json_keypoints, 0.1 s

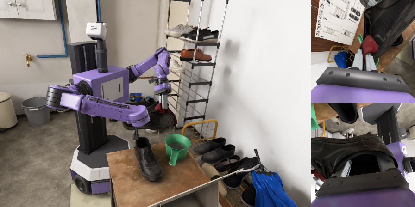R 431 -158 774, -56 61 -56, -71 -70 -6, 76. L 521 -27 823, 40 -45 -80, -81 25 -54, 11. Base. Camera 951 -834 1277, -46 77 -43, 84 54 6
{"right": {"points": [498.2, -232.0, 841.2, 465.6, -124.8, 776.8, 397.3, -192.1, 771.0]}, "left": {"points": [472.8, 26.1, 919.0, 508.2, -23.6, 814.5, 533.2, -31.2, 831.1]}, "base": [0.0, 0.0, 0.000]}

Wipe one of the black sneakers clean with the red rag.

{"right": {"points": [498.0, -233.4, 840.7, 471.3, -118.5, 779.5, 390.4, -198.4, 771.0]}, "left": {"points": [418.0, -22.4, 917.2, 455.0, -72.9, 814.0, 476.1, -79.4, 828.1]}, "base": [0.2, 0.0, 0.000]}
